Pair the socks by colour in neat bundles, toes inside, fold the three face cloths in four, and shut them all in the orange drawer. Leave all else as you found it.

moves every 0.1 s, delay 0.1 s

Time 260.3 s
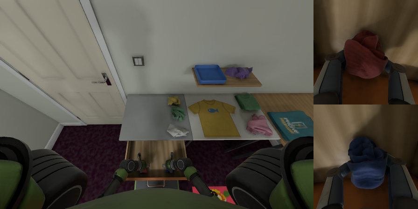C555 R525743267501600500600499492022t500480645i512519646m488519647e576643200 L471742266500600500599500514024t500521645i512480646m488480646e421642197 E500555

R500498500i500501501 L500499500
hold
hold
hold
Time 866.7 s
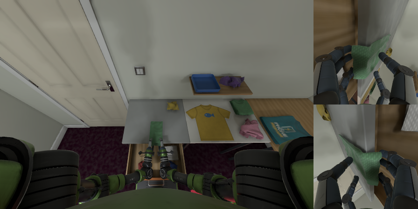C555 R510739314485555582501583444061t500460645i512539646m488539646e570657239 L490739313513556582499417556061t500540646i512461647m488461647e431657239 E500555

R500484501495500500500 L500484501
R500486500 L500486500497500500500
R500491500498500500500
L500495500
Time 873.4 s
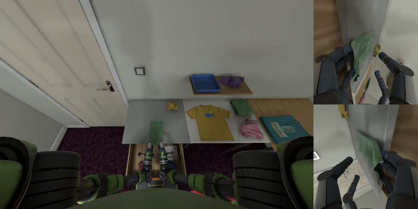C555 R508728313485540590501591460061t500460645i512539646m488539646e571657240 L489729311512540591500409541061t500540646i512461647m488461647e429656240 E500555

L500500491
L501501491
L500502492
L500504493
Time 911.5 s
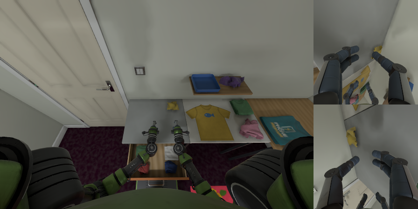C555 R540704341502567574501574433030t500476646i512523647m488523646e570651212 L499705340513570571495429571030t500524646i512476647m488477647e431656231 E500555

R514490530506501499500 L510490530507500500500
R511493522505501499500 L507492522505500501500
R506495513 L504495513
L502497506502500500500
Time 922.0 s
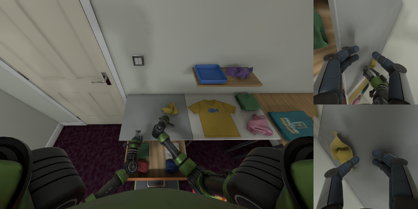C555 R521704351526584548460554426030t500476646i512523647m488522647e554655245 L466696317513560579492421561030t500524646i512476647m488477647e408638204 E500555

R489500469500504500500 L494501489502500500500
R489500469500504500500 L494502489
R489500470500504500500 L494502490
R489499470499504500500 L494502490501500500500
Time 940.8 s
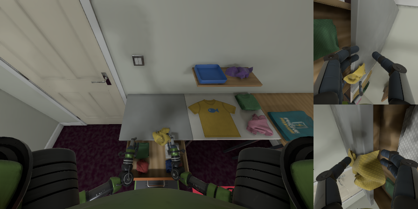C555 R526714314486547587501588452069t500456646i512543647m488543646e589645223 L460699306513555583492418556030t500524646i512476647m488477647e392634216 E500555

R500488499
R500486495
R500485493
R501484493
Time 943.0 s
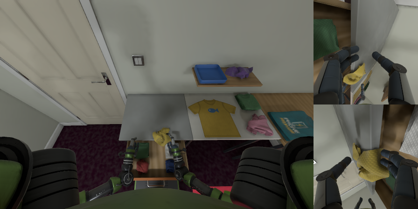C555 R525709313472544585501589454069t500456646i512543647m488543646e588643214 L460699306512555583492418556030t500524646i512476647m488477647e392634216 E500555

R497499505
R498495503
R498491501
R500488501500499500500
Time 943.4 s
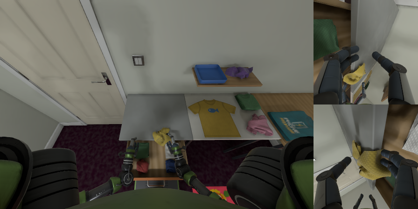C555 R524711313467544583500588453070t500456646i512543647m488543646e582645207 L460701304513555582492418556030t500524646i512476647m488477647e392636215 E500555

R500487501
R500488500i500499500
R500490500
R500493500
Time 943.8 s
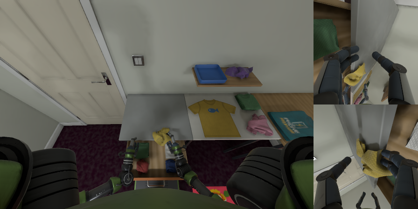C555 R523707313466544583501588453070t500456646i512544647m488543646e582644204 L460701304513555582492418556030t500524646i512476647m488477647e391636215 E500555

hold
hold
R500499500i500498500
hold
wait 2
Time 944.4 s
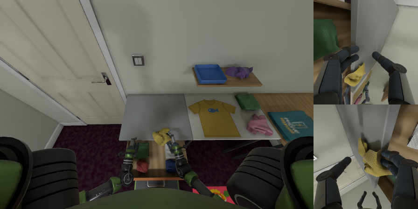C555 R523706312466544583501588453070t500456646i512543647m488543646e583643204 L460701304513555582492418556030t500524646i512476647m488477647e391636215 E500555

R500499499
R501498497500501500500i500498500
R501497495
R502496493500502499500i500499500
R502495492499503499500i500501500
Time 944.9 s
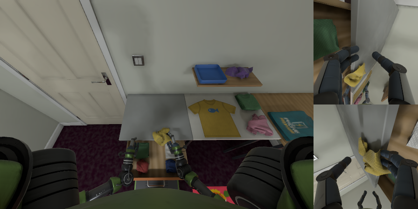C555 R524703313466544583501588453069t500456646i512542647m488543646e586641206 L460699306513555583492418556030t500524646i512476647m488477647e392634216 E500555

R502495491498503499500
R502496490498503498500
R502497490497503498500
R502498489497503498500
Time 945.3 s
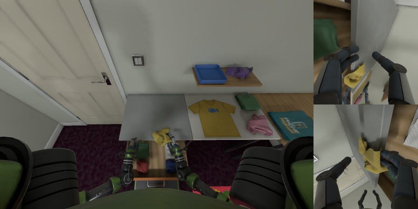C555 R524701310470547583501587451069t500456646i512543647m488543646e595639213 L460699306513555583492418556030t500524646i512476647m488477647e392634216 E500555

R502500489497503498500
R502501489497504498500
R502502490
R501502492498503498500
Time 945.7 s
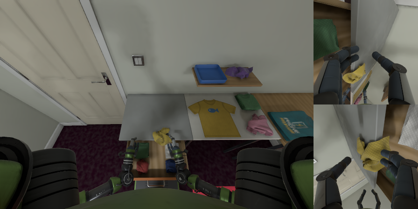C555 R525701307474550583500586449069t500456646i512543647m488543646e602638220 L460699306513555583492418556030t500524646i512476647m488477647e392634216 E500555

R501501494
hold
R500500498
hold
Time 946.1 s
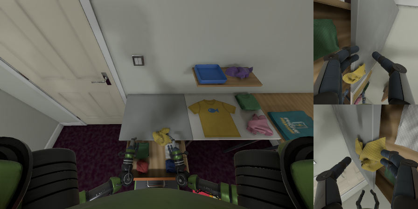C555 R525702305476551583501585448069t500456646i512543647m488543646e605638228 L460699306513555583492418556030t500524646i512476647m488477647e392634216 E500555

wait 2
R500500500
hold
Rt500496500i500504500m500504500
R500502499499500500500t500487500i500513500m500513500
R500504498498501500500i500513500m500513500
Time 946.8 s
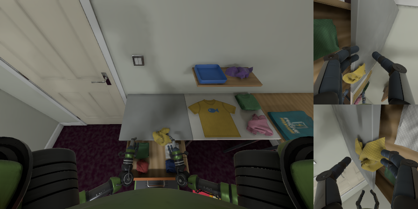C555 R525702305476551583501585448073t500455646i512544647m488544647e605638228 L460699306513555583492418556030t500524646i512476647m488477647e392634216 E500555

R500508498497501499500
R501511497496501499500
R501514498495501499500
R501516499496501499500
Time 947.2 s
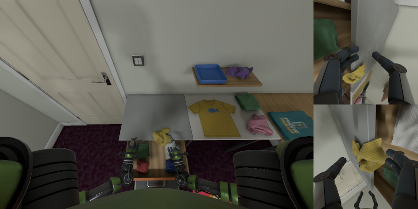C555 R525705304477555581501583444095t500444646i512556647m488556647e605638230 L460699306513555583492418556030t500524646i512476647m488477647e392634216 E500555

R501517502
R501517503498500500500
R500517504498500500500
R500516505
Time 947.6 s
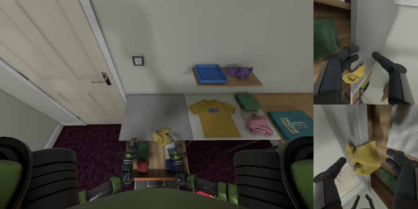C555 R526711305478557579501581442095t500444646i512556647m488556647e602640228 L460699306513555583492418556030t500524646i512476647m488477647e392634216 E500555

R500514507
R501511510
R500508513
R501506515
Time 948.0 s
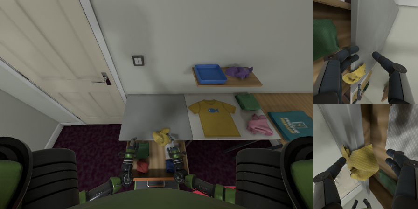C555 R526714307478557579501581441095t500444646i512556647m488556647e598641224 L460699306513555583492418556030t500524646i512476647m488477647e392634216 E500555

R501504516
R501503517
R500501517
R500500517
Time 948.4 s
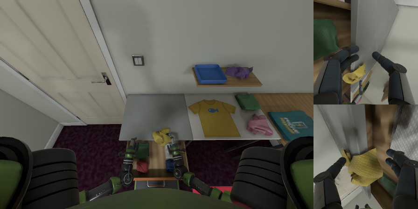C555 R526718311479558579500581441095t500444646i512556647m488556647e587645213 L460701304513555582492418556030t500524646i512476647m488477647e391636215 E500555

R500500517
R501499517
R501496515
R501493511501500500500
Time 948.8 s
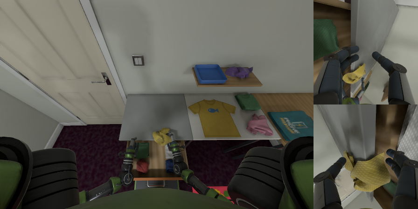C555 R526715319478558579501581441095t500444646i512556647m488556647e581645212 L460699306513555583492418556030t500524646i512476647m488477647e392634216 E500555

R500490505502500500500
R500488499503500500500
R500487494503500500500
R500487491504500500500
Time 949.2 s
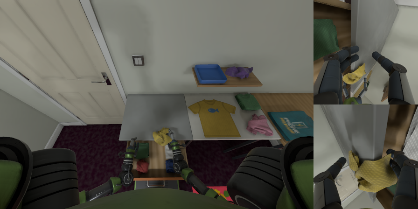C555 R526712320478556580501582443095t500444646i512556647m488556647e581644211 L460699306513555583492418556030t500524646i512476647m488477647e392634216 E500555

R499487489505500500500
R499486489506500500500
R499485490506500500500
R500485492505500500500
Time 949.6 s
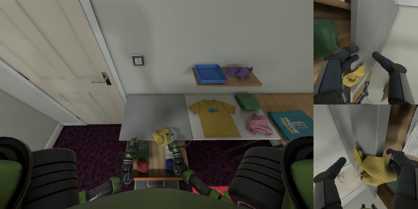C555 R525707316478551583501585448095t500444646i512556647m488556647e588643213 L460699306513555583492418556030t500524646i512476647m488477647e392634216 E500555

R500485493504500500500
R500486494504500500500
R500488496
R499491497502500500500
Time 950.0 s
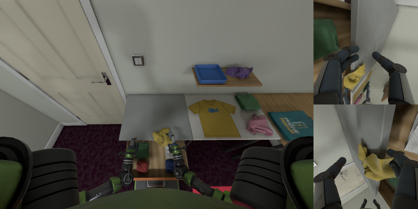C555 R525703314478547585501588452095t500444646i512556647m488556647e592641214 L460699306513555583492418556030t500524646i512476647m488477647e392634216 E500555

hold
hold
hold
hold
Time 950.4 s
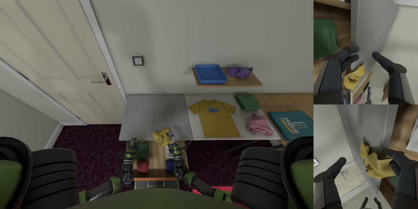C555 R525701314478547586501588453095t500444646i512556647m488556647e593641215 L460699306513555583492418556030t500524646i512476647m488477647e392634216 E500555

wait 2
R500499499
R500499497
R500499495
R500499494501500501500
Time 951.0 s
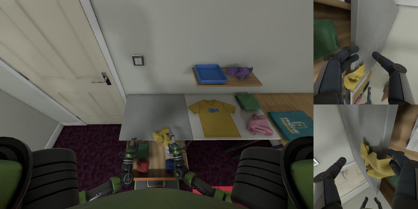C555 R525701313478547586501588453095t500444646i512556647m488556647e594641215 L460699306513555583492418556030t500524646i512476647m488477647e392634216 E500555

R500499493
R500499493
R500498493
R500498493
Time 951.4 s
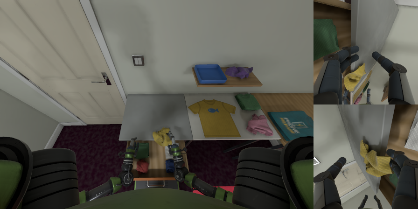C555 R525701311478546586500588453095t500444646i512556647m488556647e597640219 L460699306513555583492418556030t500524646i512476647m488477647e392634216 E500555

R500498494
R500499495
hold
hold
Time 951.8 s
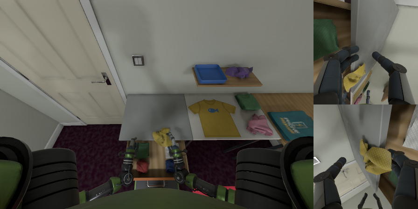C555 R525700309478546586500588453095t500444646i512556647m488556647e600640223 L460699306513555583492418556030t500524646i512476647m488477647e392634216 E500555

hold
hold
R500501499t500504500i500495500m500495500
R500502498
R500503498t500504500i500495500m500495500
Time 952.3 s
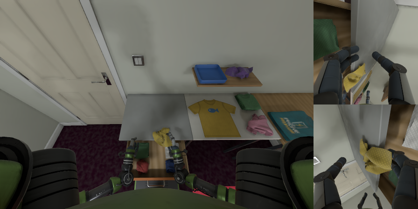C555 R525700309478546586500588453094t500444646i512555647m488555647e600640223 L460699306513555583492418556030t500524646i512476647m488477647e392634216 E500555

R500503498t500504500i500495500m500495500
R500503498t500504500i500495500m500495500
R500503498t500504500i500495500m500495500
R500503498t500504500i500495500m500495500
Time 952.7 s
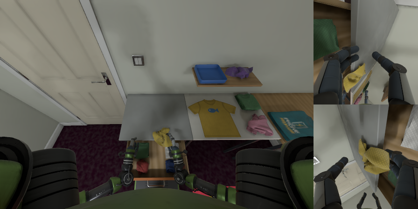C555 R525701308478546586500588453081t500450646i512548647m488548646e601640225 L460699306513555583492418556030t500524646i512476647m488477647e392634216 E500555

R500503498t500505500i500495500m500495500
R500504498i500495500m500495500
R500504498t500505500i500495500m500495500
R500504498t500505500i500495500m500495500
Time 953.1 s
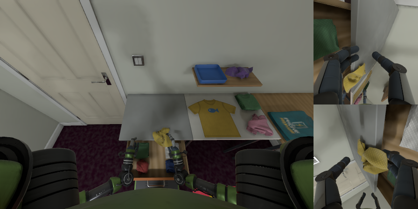C555 R525702308478546586500588453072t500454646i512543647m488543646e601640226 L460699306513555583492418556030t500524646i512476647m488477647e392634216 E500555

R500503498t500505500i500495500m500495500
R500503498t500505500i500495500m500495500
R500503498t500505500i500495500m500495500
R500503498t500505500i500495500m500495500
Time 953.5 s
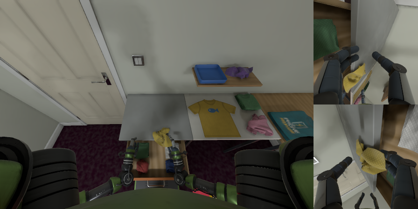C555 R525704307478546586500588453060t500460646i512537647m488537646e601641228 L460699306513555583492418556030t500524646i512476647m488477647e392634216 E500555

R500504498t500505500i500495500m500495500
R500504498t500505500i500495500m500495500
R500504498t500505500i500495500m500495500
R500503498t500505500i500495500m500495500
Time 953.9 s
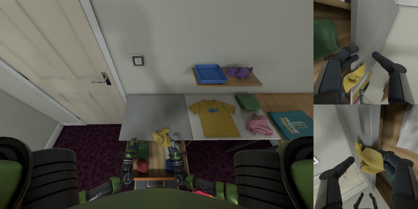C555 R525705306478546586500588453051t500465646i512533647m488533647e601641229 L460699306513555583492418556030t500524646i512476647m488477647e392634216 E500555

R500503498t500505500i500495500m500495500
R500503498t500505500i500495500m500495500
R500503498t500506500i500495500m500495500
R500503498t500506500i500495500m500495500
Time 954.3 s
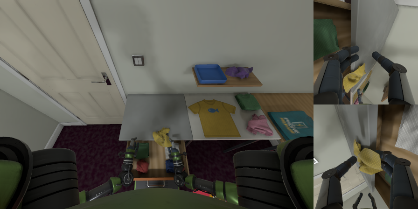C555 R525706306478546586500588453038t500471646i512527647m488526647e601641232 L460699306513555583492418556030t500524646i512476647m488477647e392634216 E500555

R500504498t500506500i500495500m500495500
R500504498t500506500i500495500m500495500
R500504498t500506500i500495500m500495500
R500503498t500506500i500495500m500495500
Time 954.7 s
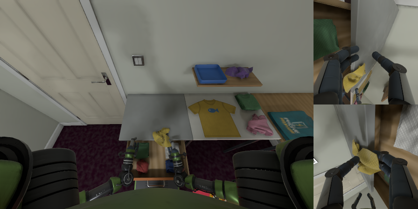C555 R525707305478546586500588453025t500479646i512521647m488521647e601642233 L460699306513555583492418556030t500524646i512476647m488477647e392634216 E500555

R500503498t500506500i500495500m500495500
R500503498t500506500i500495500m500495500
R500504498t500506500i500495500m500495500
R501504498t500506500i500495500m500495500
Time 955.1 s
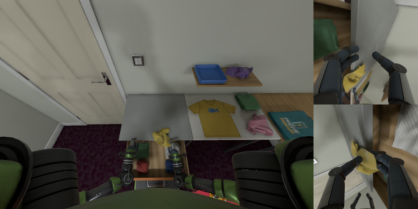C555 R525708304478545586500588453014t500485646i512516647m488516647e601642234 L460699306513555583492418556030t500524646i512476647m488477647e392634216 E500555

R501503498t500506500i500495500m500495500
R500503498t500506500i500495500m500495500
R500503498t500506500i500495500m500495500
R500503498t500506500i500495500m500495500
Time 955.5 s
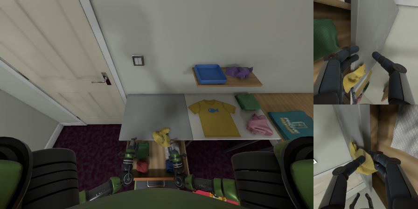C555 R525709304478546586500588453002t500492646i512511647m488511647e600642236 L460699306513555583492418556030t500524646i512476647m488477647e392634216 E500555

R500503498t500506500i500494500m500495500
Rt500505499i500494499m500494499
Rt500503499i500493499m500493499
Rt500503498i500492499m500492499
